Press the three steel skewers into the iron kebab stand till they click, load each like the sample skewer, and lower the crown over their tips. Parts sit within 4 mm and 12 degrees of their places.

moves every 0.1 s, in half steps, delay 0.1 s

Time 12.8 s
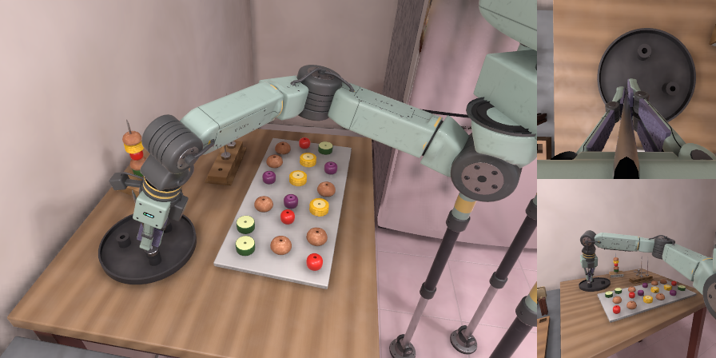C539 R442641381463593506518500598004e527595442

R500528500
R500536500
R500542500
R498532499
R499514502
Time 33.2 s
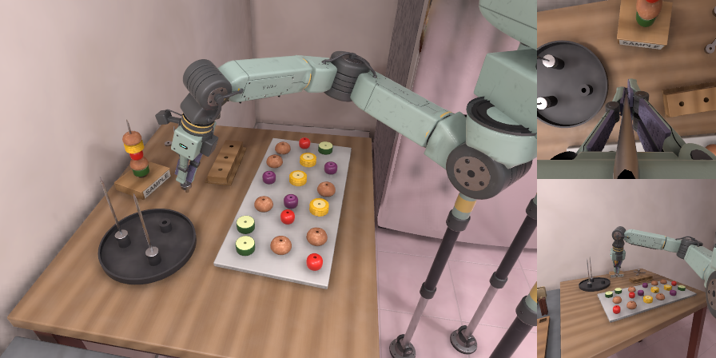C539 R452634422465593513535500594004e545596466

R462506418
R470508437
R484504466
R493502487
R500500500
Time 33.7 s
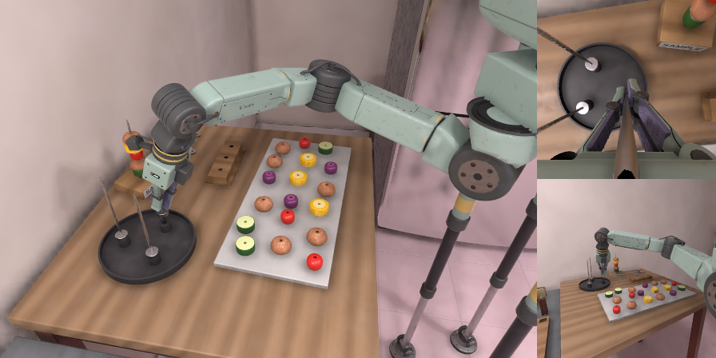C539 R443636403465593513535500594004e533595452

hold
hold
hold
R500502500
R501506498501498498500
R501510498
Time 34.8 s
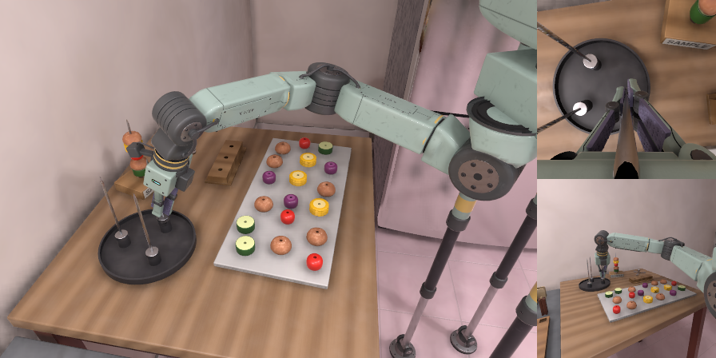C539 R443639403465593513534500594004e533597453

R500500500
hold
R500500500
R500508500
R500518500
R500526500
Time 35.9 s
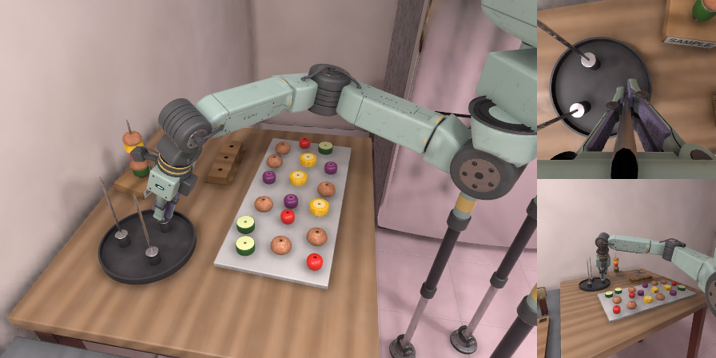C539 R443641403463592513534500594004e533598454

R499506502
R499498502
R499496502
hold
hold
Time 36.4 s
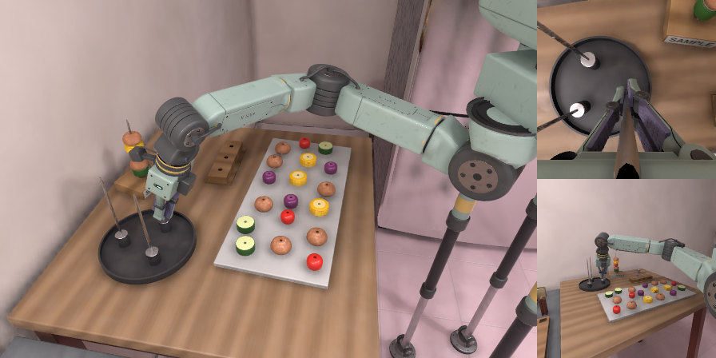C539 R443641403464593513534500594004e533598453

hold
R500498500500500500518
hold
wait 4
R500502500
hold
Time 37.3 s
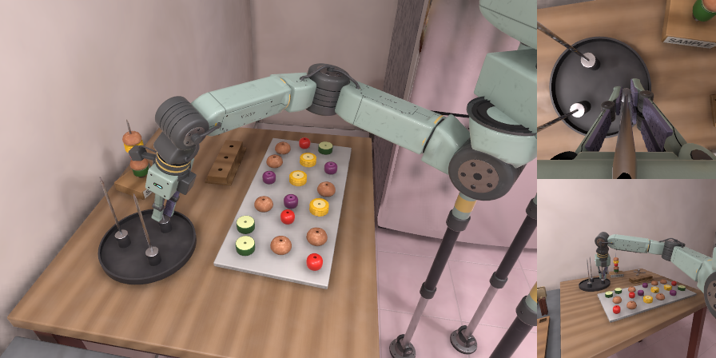C539 R443641403464593513534500594022e533598453

R500496500
R500470500
R500440500
R498410499
R501394498501500498521
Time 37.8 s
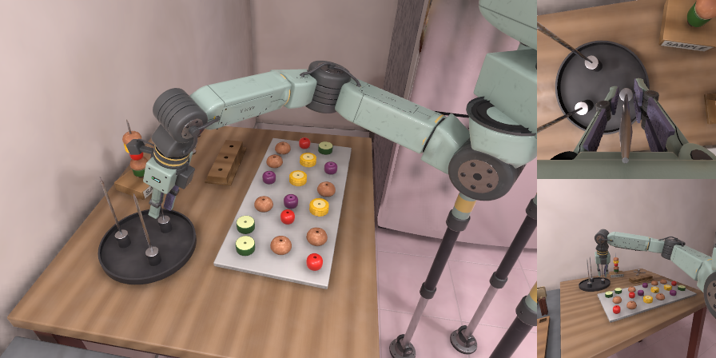C539 R443633403465593513534500594024e533592452

R499386497
R502388501500502500500
R506404506500504500500e504460480
R518418514500506500500
R544450533500516500500
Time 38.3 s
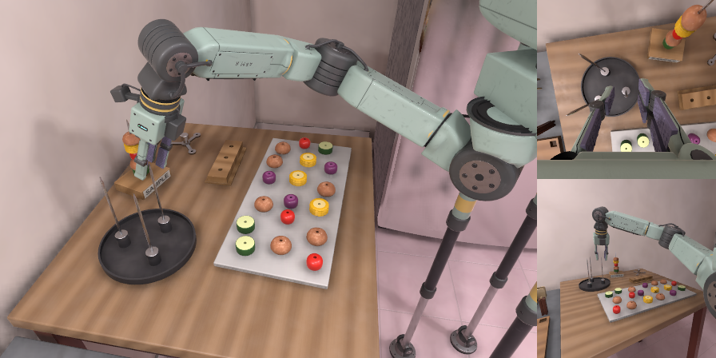C539 R444606404465593513536500593046e534580446

R569480553500526500500
R585510566500530500500
R588526569500532500500
R589536568501534498500
R588540565501532498500
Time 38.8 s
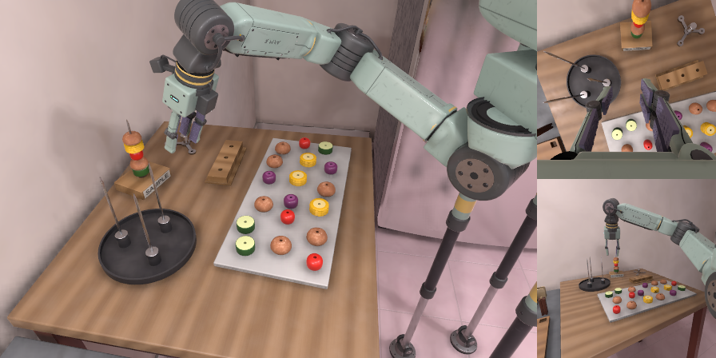C539 R463604418468592521556500583045e548579462

R588540565501532498500
R589540568499532497500e580496554
R587540567499532497500e585490548
R589540568499532497500
R589540566498534499500
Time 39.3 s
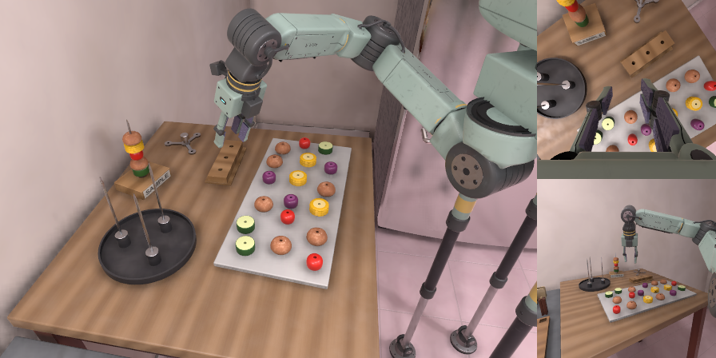C539 R483613433475592529575500566045e564579473

R589540566498534499500
R586538564501532498500e589498529
R589538566501532498500e598484521
R588536565499532497500e597492518
R589538566499532497500
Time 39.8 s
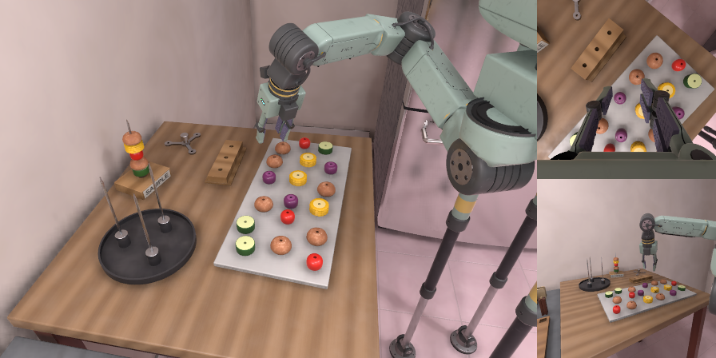C539 R505623449483592534591500543045e587580482

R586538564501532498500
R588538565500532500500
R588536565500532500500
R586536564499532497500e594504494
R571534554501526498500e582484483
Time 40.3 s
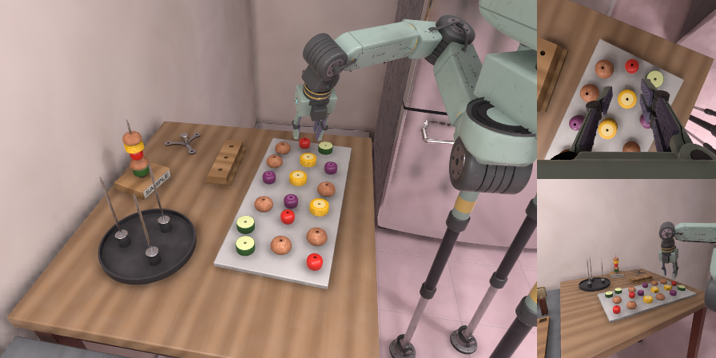C539 R528632466494593537599501515045e612584485

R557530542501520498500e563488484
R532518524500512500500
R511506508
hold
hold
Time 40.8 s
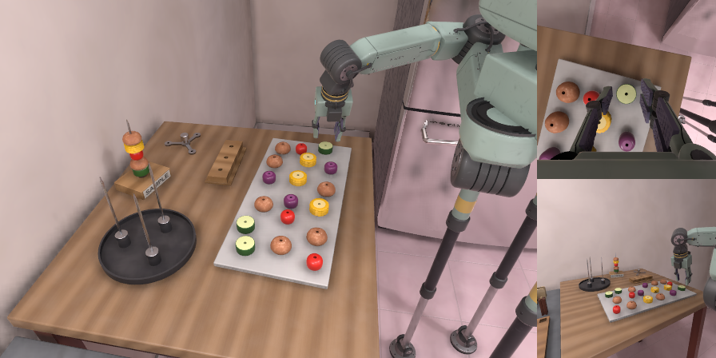C539 R540638475500593537600500500045e625583482

hold
R500518500
R500538500
R500546500
R500538500
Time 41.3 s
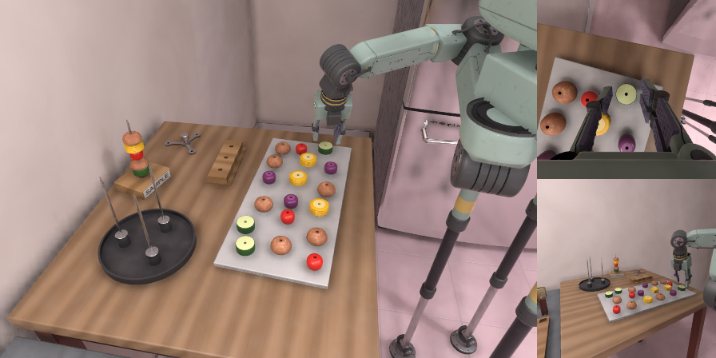C539 R540643475500593538600500500045e625585483

R500522500
hold
hold
R500498500500500500492
hold
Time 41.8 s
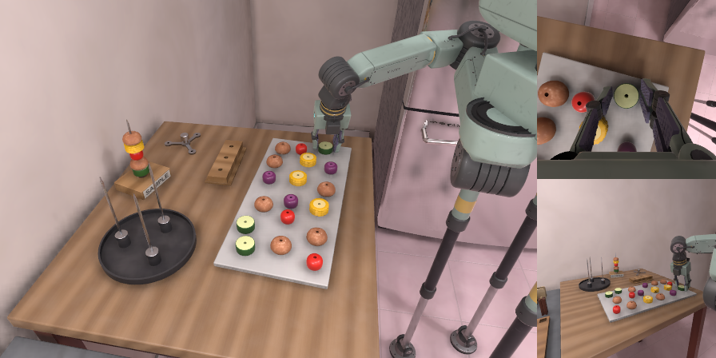C539 R540647475500593538600500500045e625586484

hold
hold
hold
hold
R496474495
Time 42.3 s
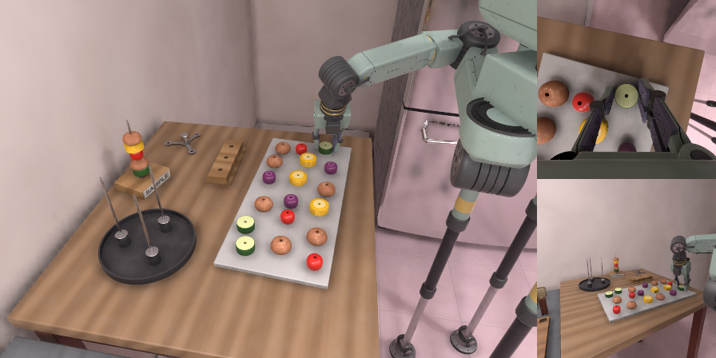C539 R540647475500593538600500500038e625586484

R487448491500496500500
R460440472500486500500
R437448453500478500500
R418454441500472500500
R416462437500468500500
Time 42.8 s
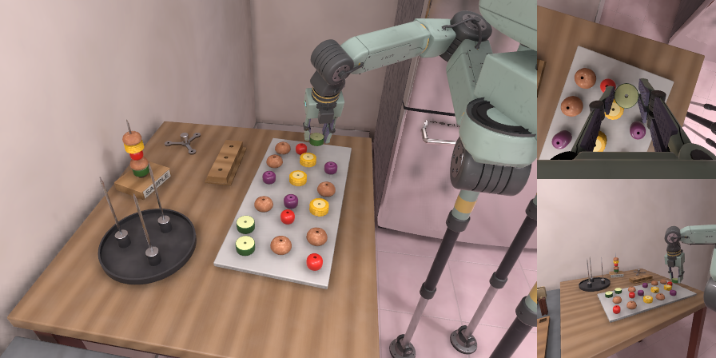C539 R529634467495593537599500513038e613580483

R411462434500466500500
R411462434500468500500
R412464435500468500500
R411464434499468502500e405502488
R412464435499468502500e402522488
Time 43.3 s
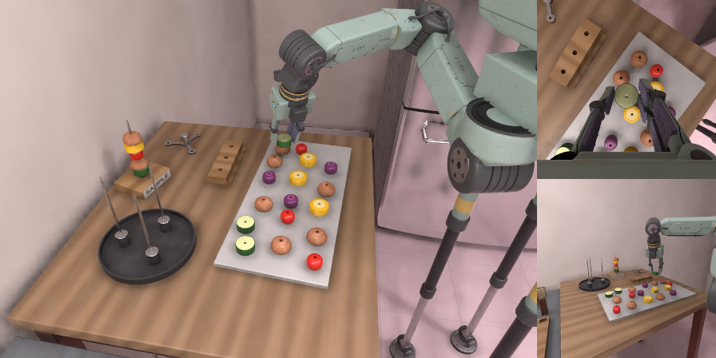C539 R508625452486593535592499539038e594575481

R412464435499468502500e404518480
R414464436500468500500e414500470
R412460435502468501500
R412462435501468503500
R411464434499468502500
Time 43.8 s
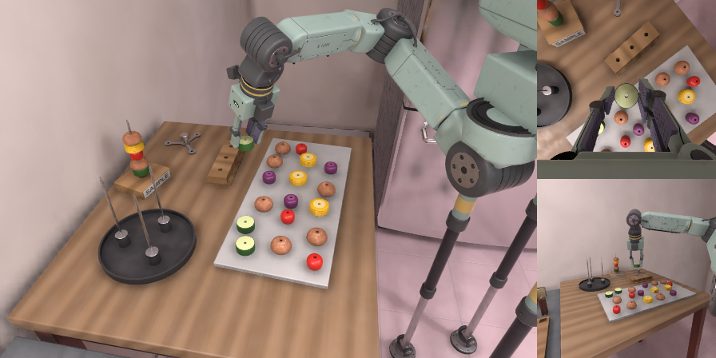C539 R486616435477593530578499563038e570576475

R411464434499468502500
R412462435499468502500
R413462438501468503500
R411462437501466503500
R411464434501466503500
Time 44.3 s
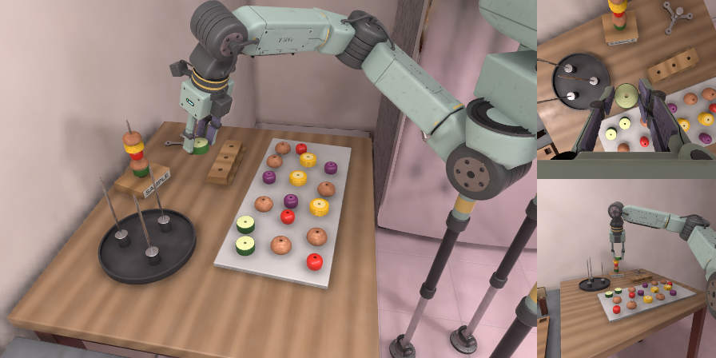C539 R461605416469593521554499584038e547573458

R412468435499468502500
R422480442499472502500
R436492454501478503500
R463498476501486503500
R486500492
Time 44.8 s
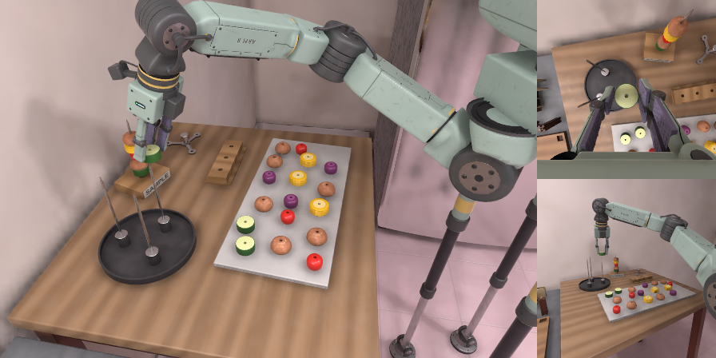C539 R443601403466593513535499594038e535573443

hold
hold
hold
R500508500
R500514500
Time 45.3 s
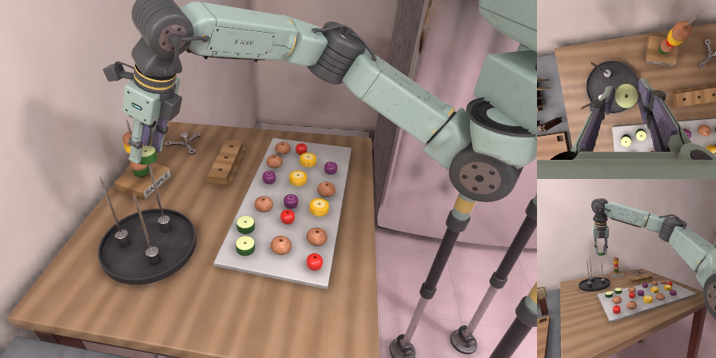C539 R443601403465593513534500594038e535574443

R500520500
R500524500
R500540500
R499558502
R499582502
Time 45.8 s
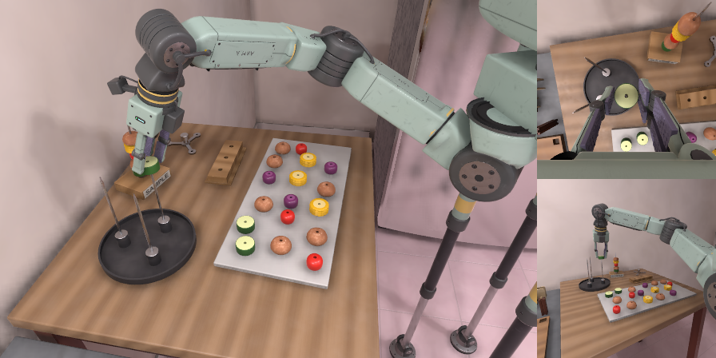C539 R443608403465593513534500594038e535576445

R499600502
R500610500e494554524
R500608500e495556522
R500596500
R500572500500500500510
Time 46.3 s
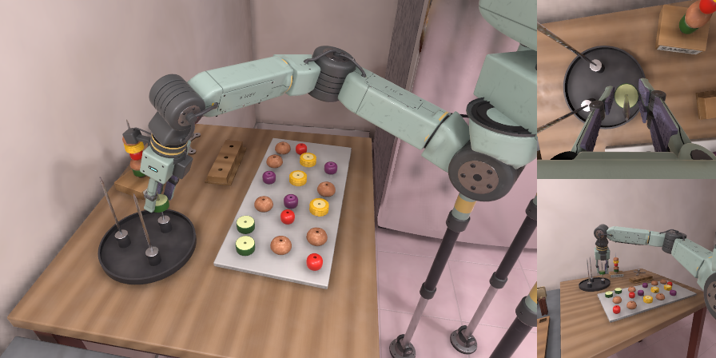C539 R443636403465593513534500594038e534590452

R500540500
hold
hold
hold
hold
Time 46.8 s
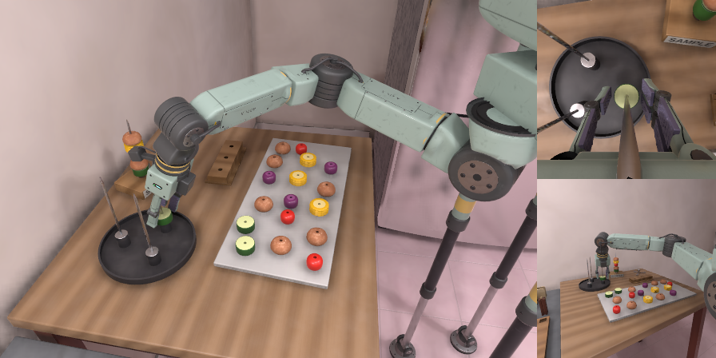C539 R443641403465593513535500594048e534592453

hold
R514482496500498500500
R531466489500494500497
R562470477500486500500
R590490467498480499500
R608504463500476500500
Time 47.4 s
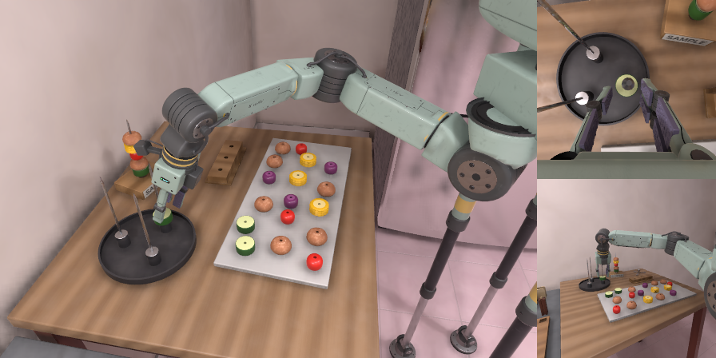C539 R452636400464593511528500596045e539589458

R613508458500474500500
R611508457499474497500
R609508458499476497500
R596506465499478497500
R580506470499482497500
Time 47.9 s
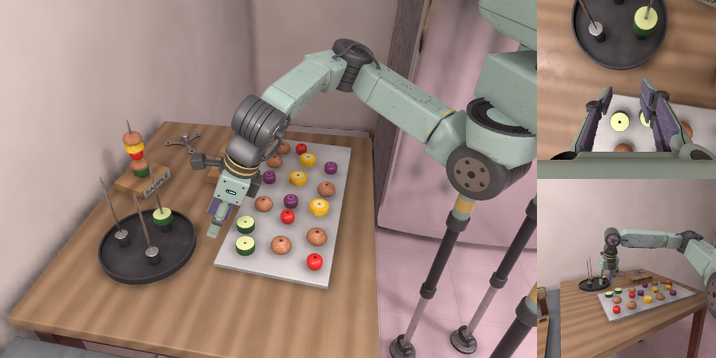C539 R480638390462592503507500600045e549588467

R545504483499490497500
R515504492
R503502499
hold
R500502500
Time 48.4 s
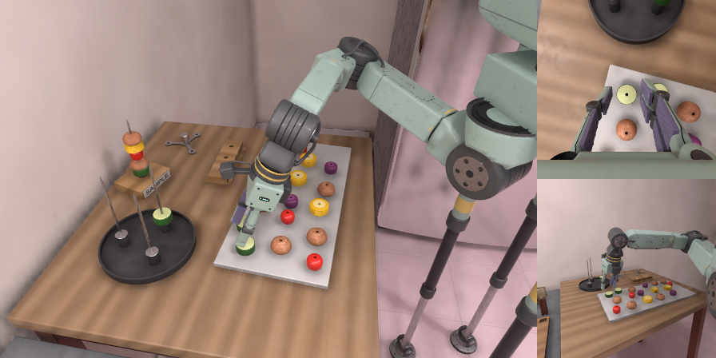C539 R488639387463593500501500600045e550589468

R500516500
R500532500500498500500e497522505
R501542503
R502542501
R500526500
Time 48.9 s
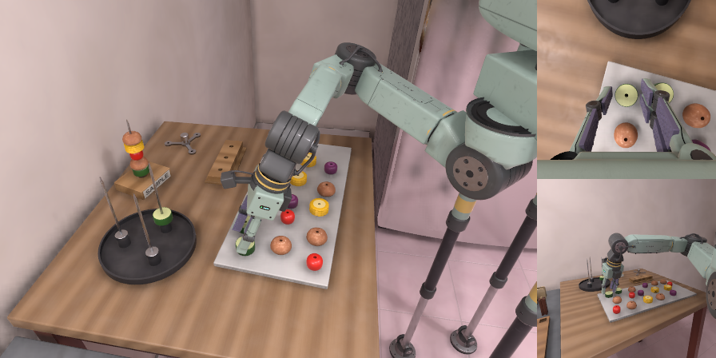C539 R488646387463593500500500600045e550593469

hold
R500500500
R500500500500500500492
hold
hold
hold
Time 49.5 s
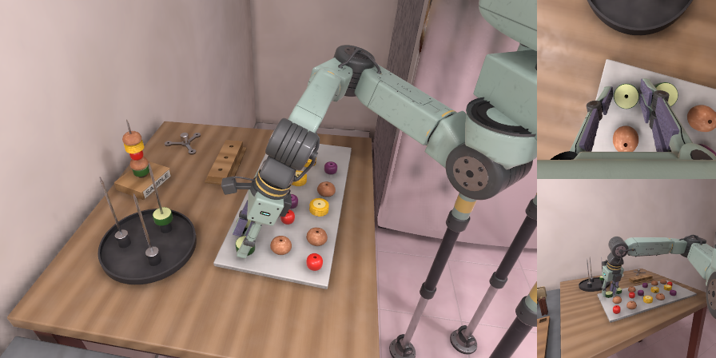C539 R488647387463593500500500600039e549593469

hold
hold
R497474501
R491448500500498500500
R471426496500494500500
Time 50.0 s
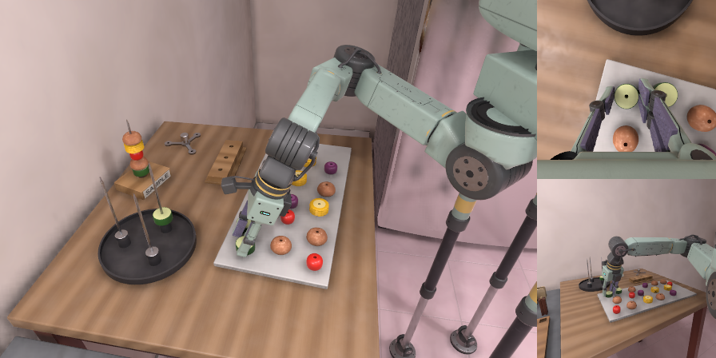C539 R488646387463593500500500600038e549593469

R449420493500490500500
R432416491500486500500
R426420490500484500500
R426422490500484500500
R426424490499484502500
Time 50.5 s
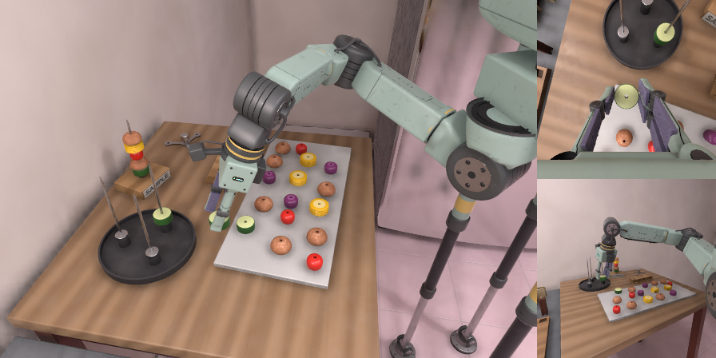C539 R475626385463593496491500600038e545586462

R424420489499482502500
R426424490501484503500
R420426489501482503500
R418438488501482503500
R422462490502484501500
